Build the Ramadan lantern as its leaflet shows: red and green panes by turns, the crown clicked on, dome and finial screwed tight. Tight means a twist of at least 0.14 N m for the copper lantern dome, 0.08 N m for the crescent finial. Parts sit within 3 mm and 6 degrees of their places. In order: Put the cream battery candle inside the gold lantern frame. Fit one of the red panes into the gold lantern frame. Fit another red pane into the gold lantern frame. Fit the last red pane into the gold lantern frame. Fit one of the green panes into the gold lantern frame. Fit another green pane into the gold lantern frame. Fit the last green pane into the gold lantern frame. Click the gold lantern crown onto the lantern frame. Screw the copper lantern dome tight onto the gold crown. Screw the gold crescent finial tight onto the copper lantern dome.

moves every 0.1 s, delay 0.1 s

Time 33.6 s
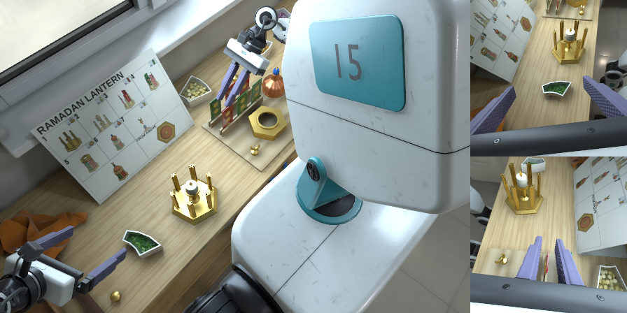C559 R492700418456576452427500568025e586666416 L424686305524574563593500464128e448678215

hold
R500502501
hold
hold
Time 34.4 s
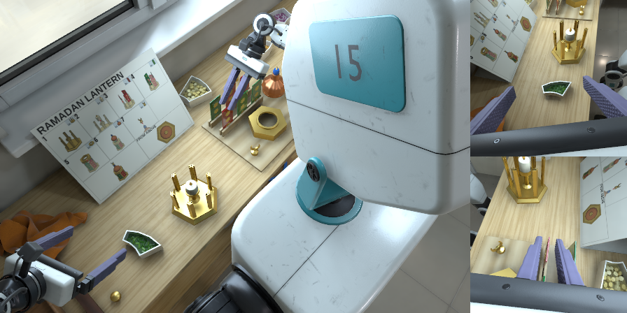C559 R493710421458577451424500565025e584668415 L424686305524574563593500464128e448678215

R500516500
R500505500
hold
R500500500500500500475
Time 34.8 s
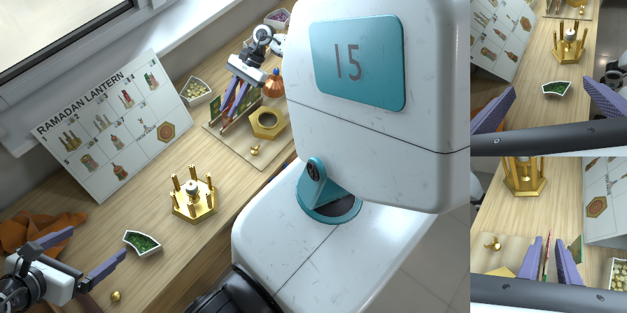C559 R493717421458577452425500566025e585671413 L424686305524574563593500464128e448678216

hold
R500500500
hold
hold
hold
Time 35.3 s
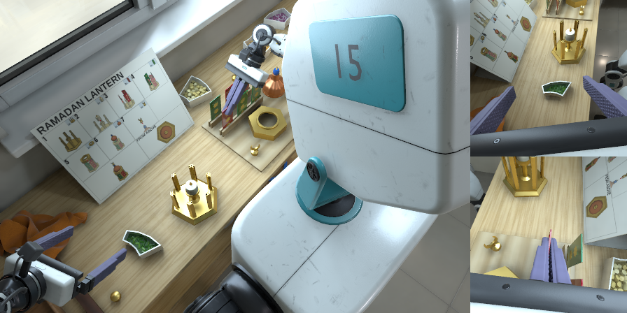C559 R493717421458577452425500566002e585671413 L424686305524574563593500464128e448678216

hold
hold
R500488500
R500474500
R500461499
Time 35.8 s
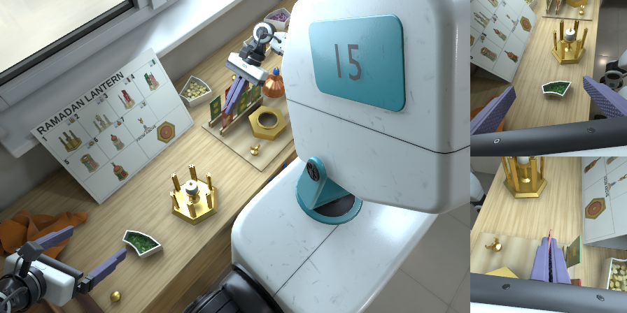C559 R493714421458577452425500566002e585670414 L424686305524574563593500464128e448678215

R499453497500499500500
R499450492500497500500
R498451486500495500500
R496455478499493500500
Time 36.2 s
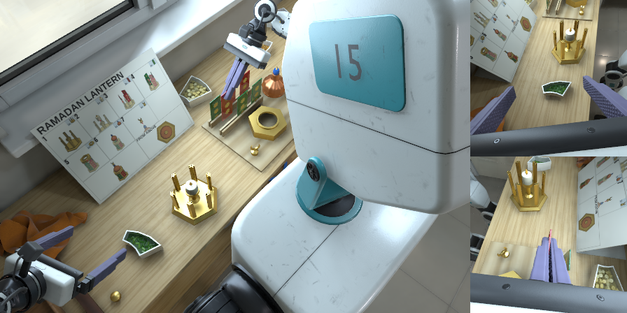C559 R493694419459577451423500564002e584664416 L424686305524574563593500464128e448678216

R495461470499491500500
R493469461500488500500
R493477456500485500500
R492485452499484500500e480492500
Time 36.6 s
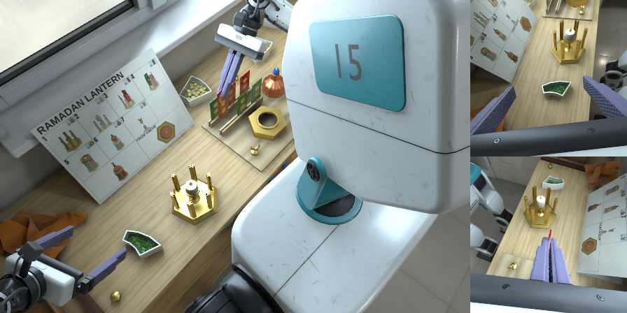C559 R490678404467577446414500551002e578658418 L424686305524574563593500464128e448678215

R492491450499484500500e480493499
R492496449499484500500
R492499450499484500500
R492500450500484500500e473497494
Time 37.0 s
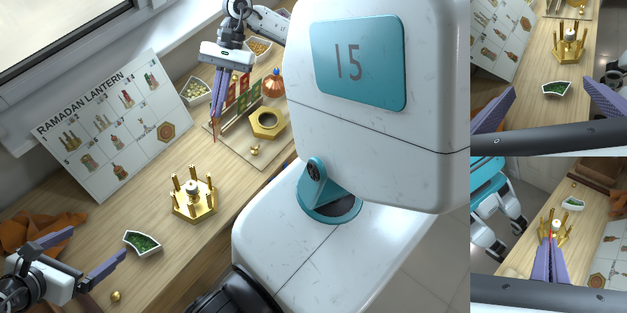C559 R487675382482577439404500529002e568656417 L424686305524574563593500464128e448678216

R492500450500484501500e474493494
R492501450500484501500e469497490
R492503453499485500500e468500487
R494511467499489500500
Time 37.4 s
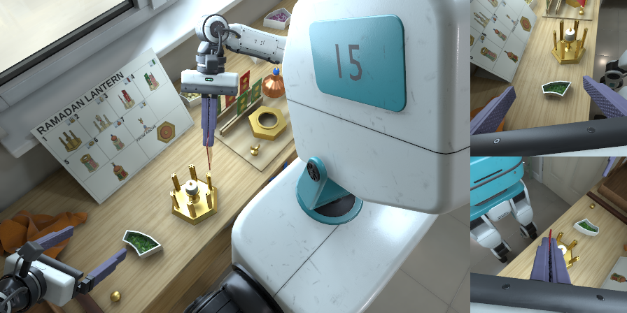C559 R484675360497577436400500505002e555654414 L424686305524574563593500464128e448678215

R497517482499494501500
R500513493500498500500
R500504498500499500500
hold
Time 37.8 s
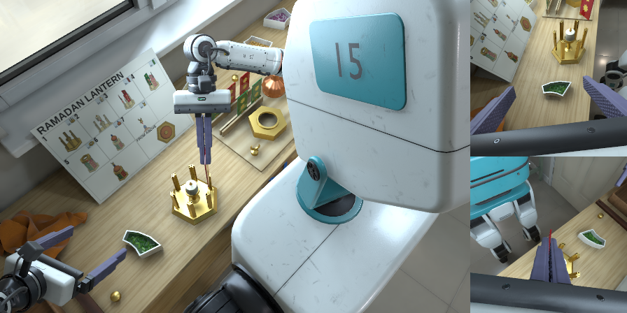C559 R483680353503577436400500496002e549657410 L424686305524574563593500464128e448678216

hold
R500509502
R500517502
R500518502
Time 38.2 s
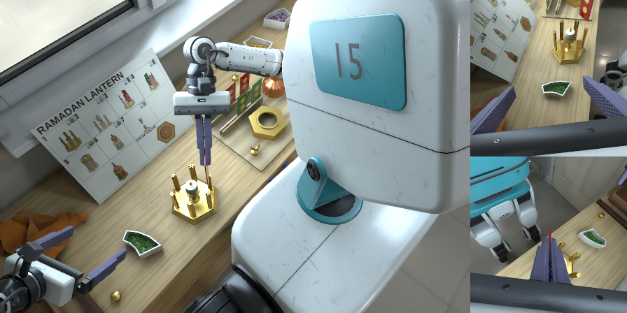C559 R483683353503576436400500496002e549658410 L424686305524574563593500464128e448678215

R500514501
R500513500
R500512500
hold
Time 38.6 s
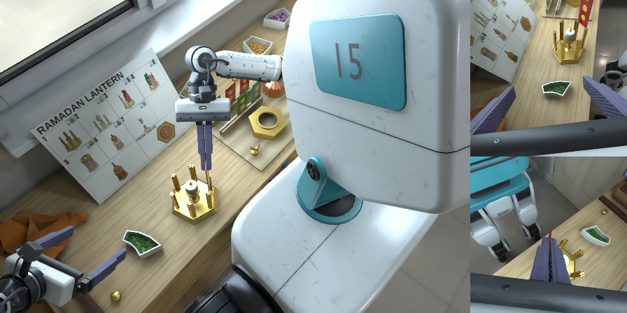C559 R483689354503576436400500496002e551661410 L424686305524574563593500464128e448678215

hold
R500500500
hold
R500502500
R500511500
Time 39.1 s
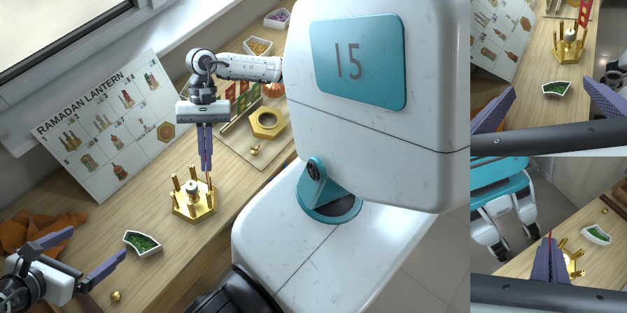C559 R483690354503577436400500496002e551662409 L424686305524574563593500464128e448678215

R500523500
R500532500
R500536501
R500535501
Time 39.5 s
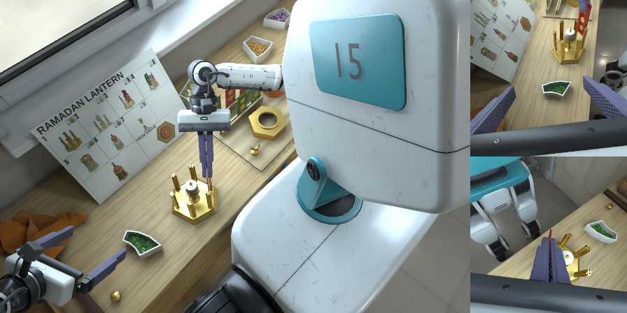C559 R482701354503576435400500496002e553666409 L424686305524574563593500464128e448678215

R501532500
R500524500
R500515500
R500508500
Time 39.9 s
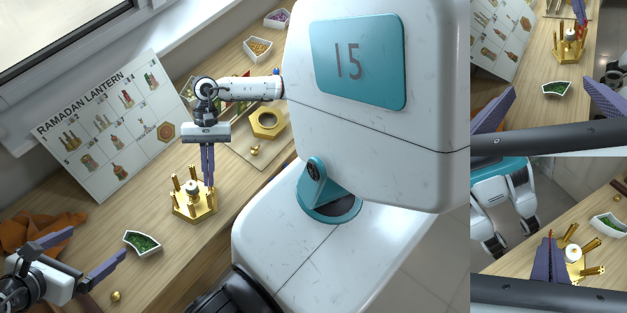C559 R483713354503576435400500496002e555671407 L424686305524574563593500464128e448678215

hold
hold
R501501500500500500515
R501501500500500500510
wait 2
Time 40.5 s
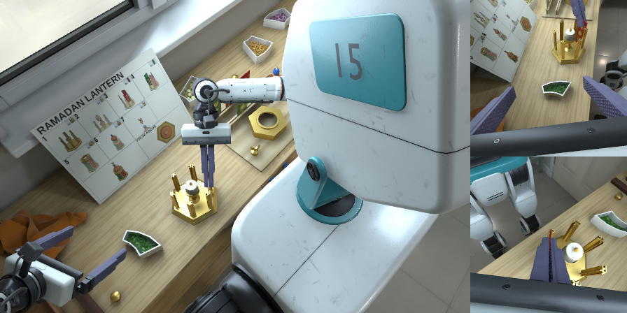C559 R483714354502576436400500496002e555672407 L424686305524574563593500464128e448678215

R500500500
hold
R500492500
R500481500
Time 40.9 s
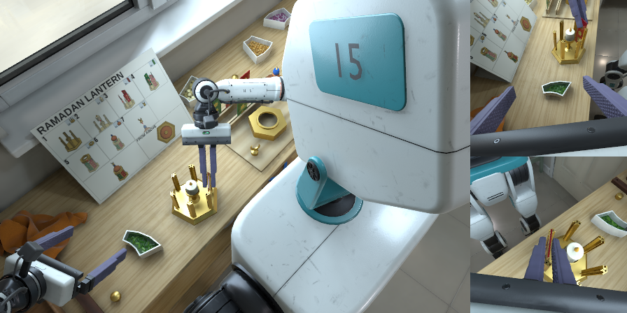C559 R483714354503576436400500496012e555672407 L424686305524574563593500464128e448678215

R499469503500501500500
R499460507501502500500
R498463519502504499500
R496479535502507499500
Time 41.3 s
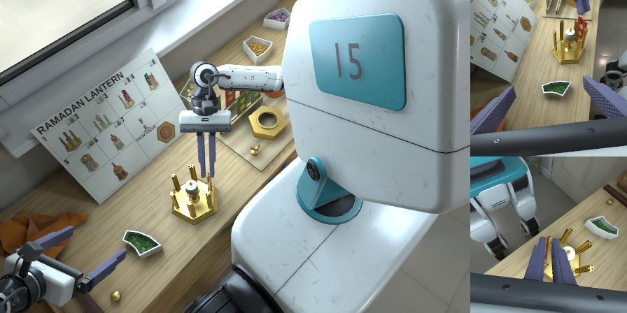C559 R482700356501577437400500498012e554667409 L424686305524574563593500464128e448678216

R494493547503509499500
R494500551503510498500
R494502551504510498500
R495503551504510499500
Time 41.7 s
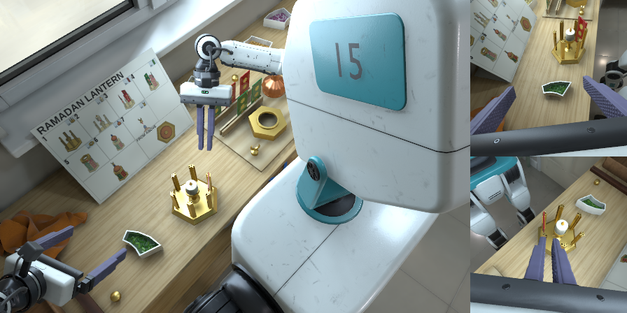C559 R480697377494580440401502512012e556661412 L424686305524574563593500464128e448678216

R496503551504511499500
R498503552505512499500
R502502552505512499505
R506502551505512498500
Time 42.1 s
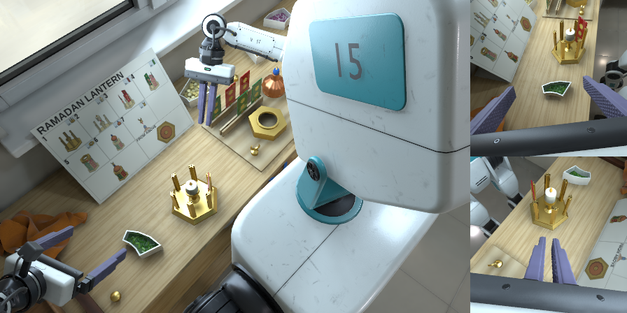C559 R478698399486583447404503529012e558656414 L424686305524574563593500464128e448678215

R511502550505512498500
R515502549505513498500
R518501548505513499508
R521501547506513499500
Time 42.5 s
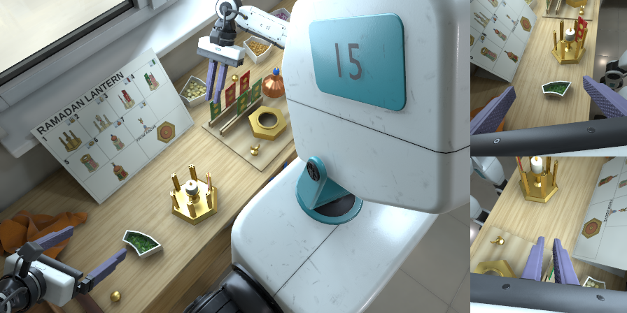C559 R484698421479587455412503547020e562652416 L424686305524574563593500464128e448678215

R523503546506513498503
R524505545505513498500
R519511536504511498500
R511519521503506499500
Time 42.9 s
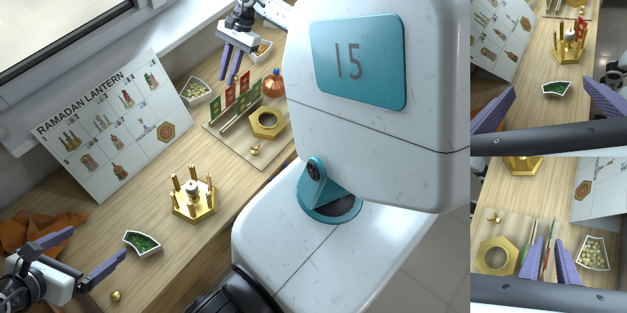C559 R494701442474591468423501564023e571650419 L424686305524574563593500464128e448678216

R505519509
R502510503500501500500
R500502501500501500504
hold
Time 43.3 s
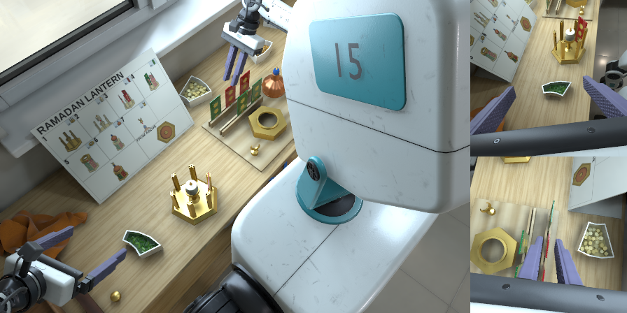C559 R496706445473591469425500566023e572652419 L424686305524574563593500464128e448678215

hold
hold
R500500500500500500497
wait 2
R499509499500500500507
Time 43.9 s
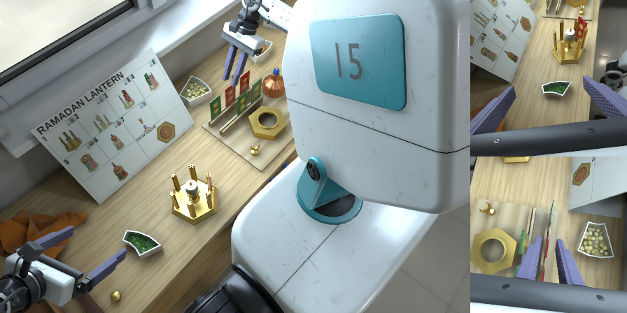C559 R495706445473591469425500566027e572652419 L424686305524574563593500464128e448678216

R499519499
R499527499
R499528499
R500527499
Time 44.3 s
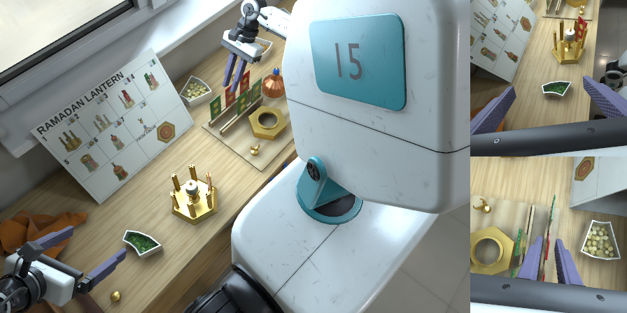C559 R495715444473591469425500566024e572655418 L424686305524574563593500464128e448678216

R500522501
R500513501
R500504500
hold
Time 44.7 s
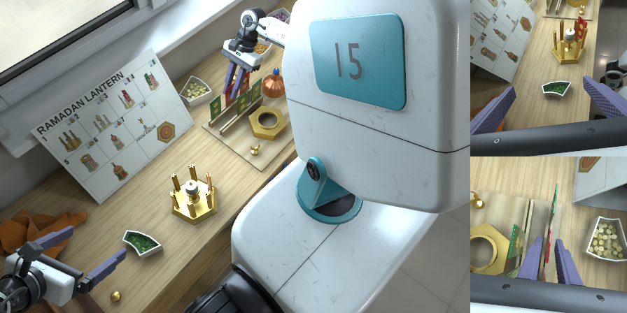C559 R495722444473591469425500566024e571658417 L424686305524574563593500464128e448678215

R501500500500500500476
hold
R500500500
hold
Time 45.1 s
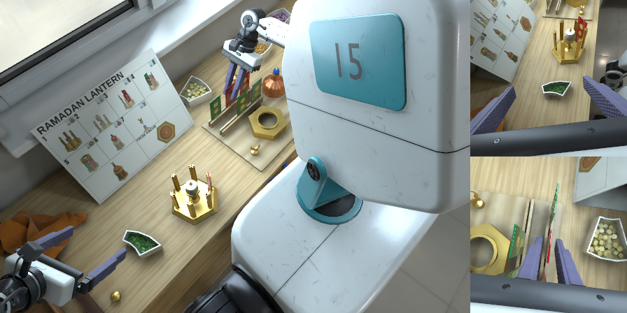C559 R495722444473591469425500566024e571658417 L424686305524574563593500464128e448678215

hold
hold
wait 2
R500486500
R500472500
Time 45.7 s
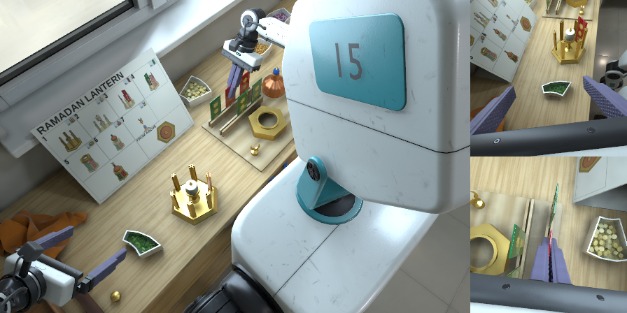C559 R495722444473591469425500566003e571658417 L424686305524574563593500464128e448678216

R500459500
R500453500
R499450498500500500500
R498451494
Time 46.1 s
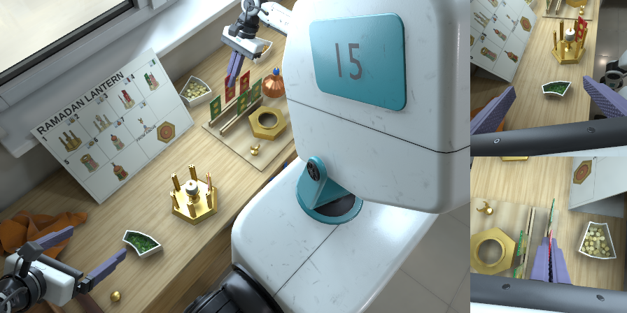C559 R495706444473591470425500566003e572652419 L424686305524574563593500464128e448678216

R495454487500501500500
R491458478500502500500
R486468468499503500500
R482478461499504500500
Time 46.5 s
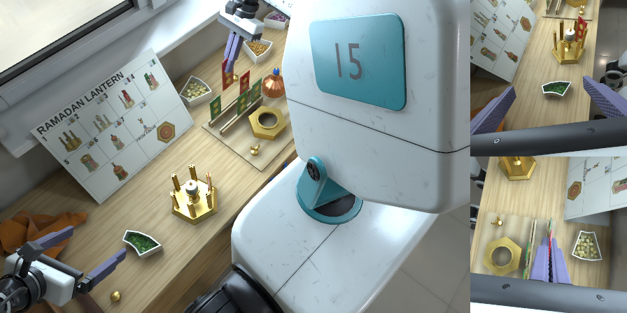C559 R493686439472591471426499567003e573645420 L424686305524574563593500464128e448678216

R480489456499505500500
R479496454499505500500
R480499454499504500500
R480500454499504500500
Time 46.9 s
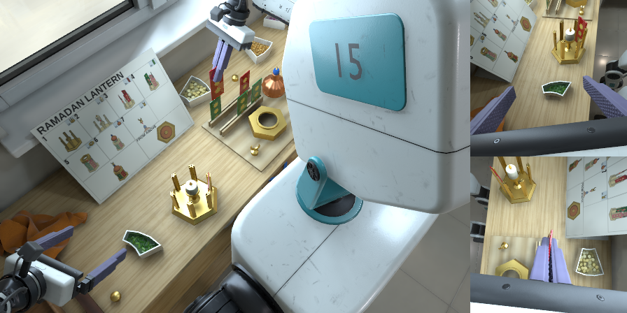C559 R485680420471591472431500573003e572645420 L424686305524574563593500464128e448678216

R480500454500505500500
R480500453500505500500
R479499454499505501500
R479500454499504501500
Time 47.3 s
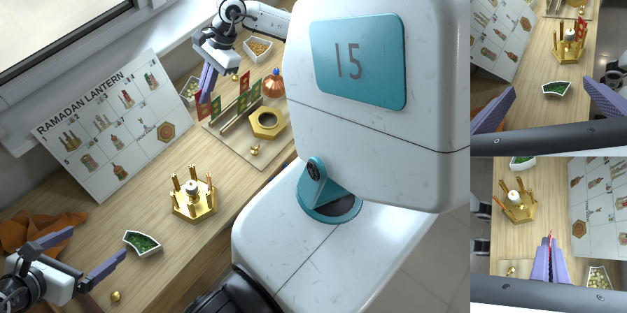C559 R476680400469592475437500577003e566646419 L424686305524574563593500464128e448678215

R480500454500504500500
R480500454500505500500
R480500455500505500500
R481503457499504500500
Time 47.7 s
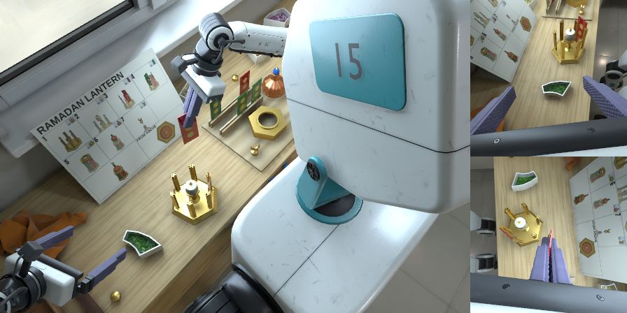C559 R467680379467592477442500582003e556646415 L424686305524574563593500464128e448678215

R486511469499503501500
R493517483500502501500
R498513494
hold
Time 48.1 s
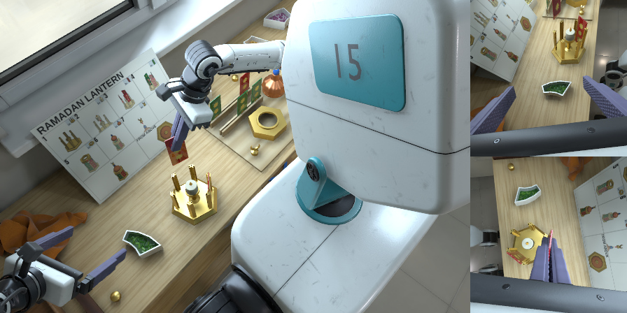C559 R461684366466591479446500584003e548648411 L424686305524574563593500464128e448678215

R500500500
hold
R500501500
R500509499
R500518499
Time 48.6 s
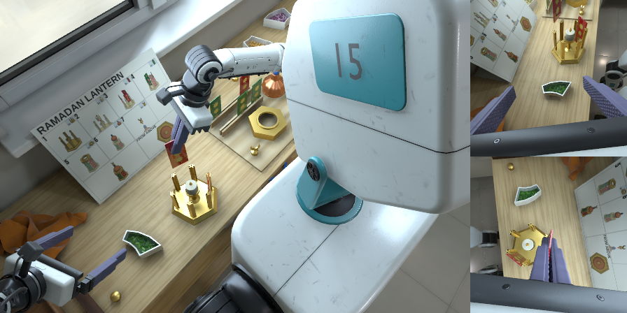C559 R461685365465591478446500584003e548649411 L424686305524574563593500464128e448678215

R500519499
R501516500
R500516500
R500518500
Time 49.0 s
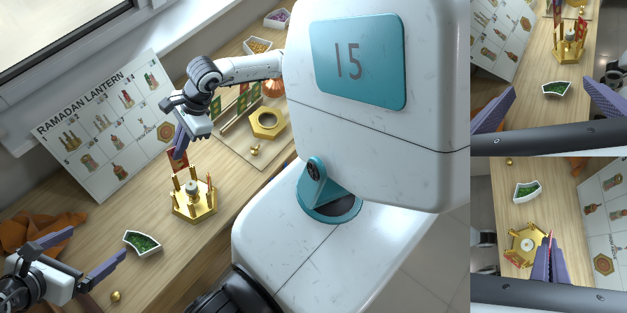C559 R461693365466591478446500584003e549652411 L424686305524574563593500464128e448678215

R500528500
R500538500
R500542500
R500540500
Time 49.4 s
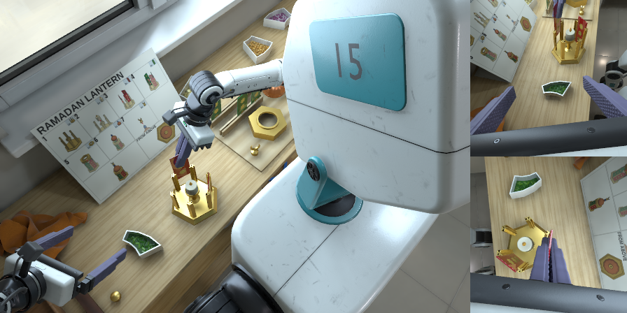C559 R461705365466591478446500584003e551658411 L424686305524574563593500464128e448678215

R500531500
R500520500
R500510500
hold
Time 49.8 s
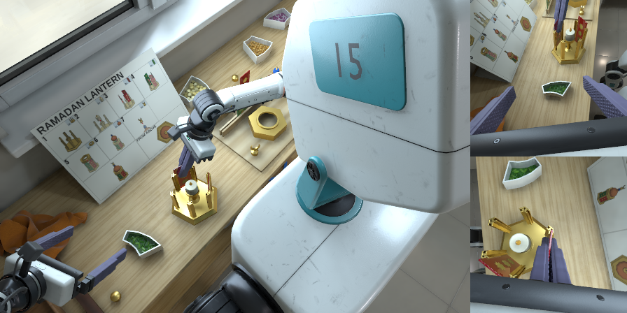C559 R461719365465591478446500584003e553665409 L424686305524574563593500464128e448678216

hold
R500501500500500500515
R500501500500500500510
hold
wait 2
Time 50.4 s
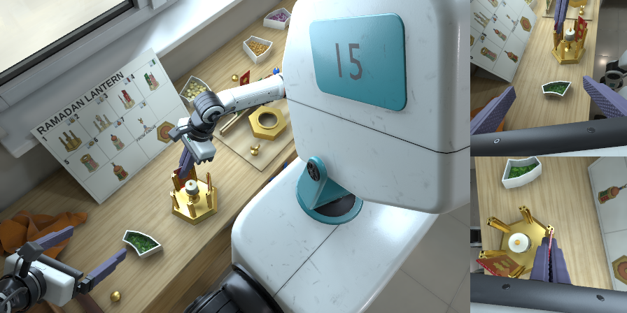C559 R461720365465591478446500584013e553665409 L424686305524574563593500464128e448678215

hold
R500497499
R500486500
R499473500
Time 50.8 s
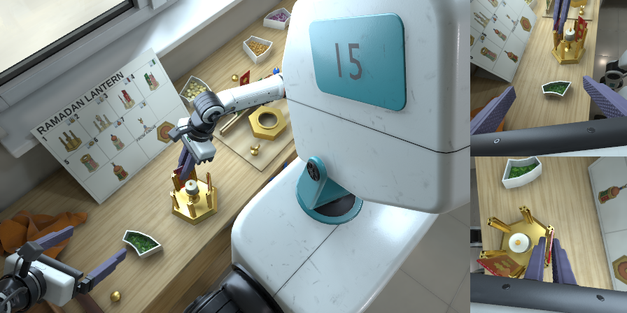C559 R461719365465591478446500584013e553665409 L424686305524574563593500464128e448678215

R500461501
R502454504500499499500
R510462518501498498500
R517476533503497496505
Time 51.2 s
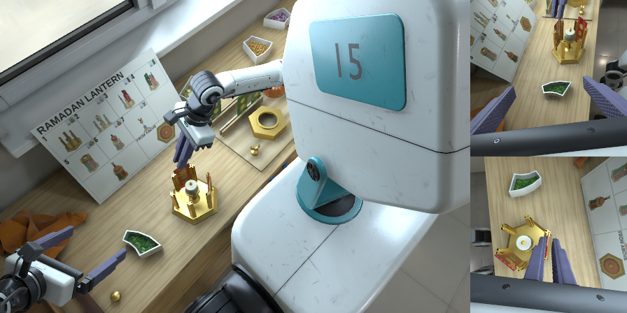C559 R462701366466591478446500584013e551658411 L424686305524574563593500464128e448678216

R522489543504497495500
R524497547504496495504
R525502548503496495500
R524502548504496495505
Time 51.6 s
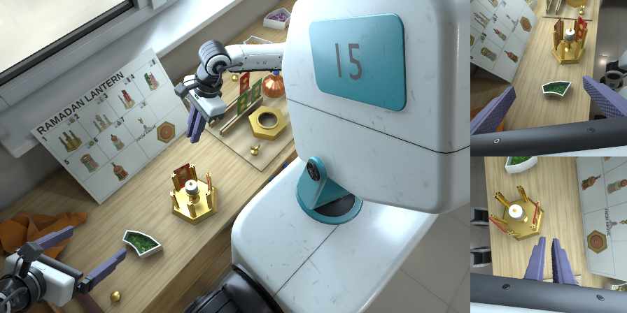C559 R471697385473595482441499581016e559652415 L424686305524574563593500464128e448678216

R524502547504496495500
R524502547504496495500
R524502548504496495500
R524502548505496495500
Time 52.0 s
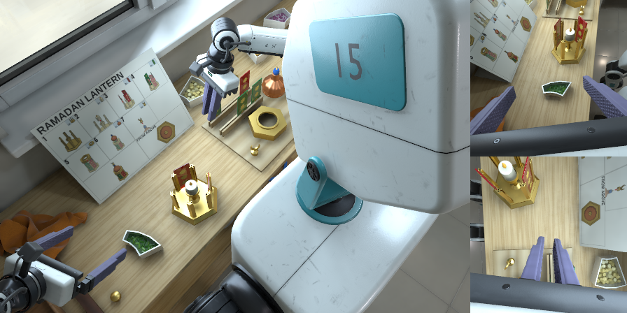C559 R482698406481597486436499577018e567649418 L424686305524574563593500464128e448678216

R524501547505496495500
R525501548505496495504
R525502548504496495500
R524502548504497495500
